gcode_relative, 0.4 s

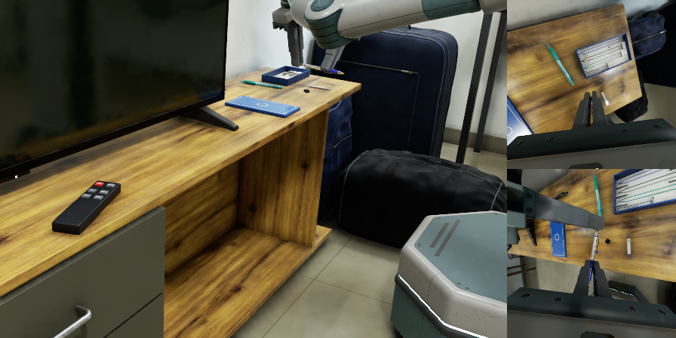R 595 -60 82, 10 54 -84, -15 -82 -55, 9. L 692 -70 83, -4 -28 -96, -18 -94 29, 6. Base. Camera -54 1576 453, 43 -82 -37, -87 -48 6

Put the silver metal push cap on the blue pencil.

T1 G91 G1 X0.0 Y0.0 Z0.0 A0.0 B0.0 C0.0 S0.0
T2 G91 G1 X-8.4 Y1.9 Z0.0 A0.0 B0.0 C0.0 S0.0
